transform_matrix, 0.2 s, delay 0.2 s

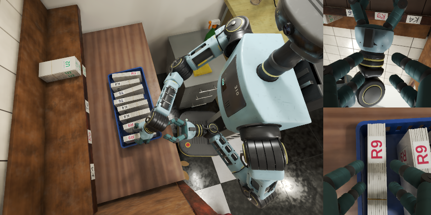R 496 141 89, 47 12 -88, 25 -97 0, 35, tips 19 -26 131, 19 26 131, -19 26 131, -19 -25 131. L 354 131 186, 97 5 24, -4 100 -4, 38, tips 19 28 131, 19 -27 131, -19 -27 131, -19 27 131. Base. Camera 374 262 857, 1 -34 -94, -100 -1 0
right matrix: 0.849 0.247 0.468 0.496 0.215 -0.969 0.121 0.141 0.484 -0.002 -0.875 0.089; gripper: 0.035; thumb: 0.019 -0.026 0.131; index: 0.019 0.026 0.131; middle: -0.019 0.026 0.131; ring: -0.019 -0.025 0.131
left matrix: 0.239 -0.042 0.970 0.354 -0.028 0.998 0.050 0.131 -0.971 -0.039 0.237 0.186; gripper: 0.038; thumb: 0.019 0.028 0.131; index: 0.019 -0.027 0.131; middle: -0.019 -0.027 0.131; ring: -0.019 0.027 0.131
base: 0.000 0.000 0.000

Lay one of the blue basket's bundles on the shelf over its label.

right matrix: 0.848 0.248 0.469 0.495 0.215 -0.969 0.123 0.140 0.485 -0.003 -0.875 0.076; gripper: 0.018; thumb: 0.019 -0.017 0.131; index: 0.019 0.017 0.131; middle: -0.019 0.017 0.131; ring: -0.019 -0.017 0.131
left matrix: 0.240 -0.042 0.970 0.354 -0.028 0.998 0.050 0.131 -0.970 -0.039 0.239 0.186; thumb: 0.019 0.027 0.130
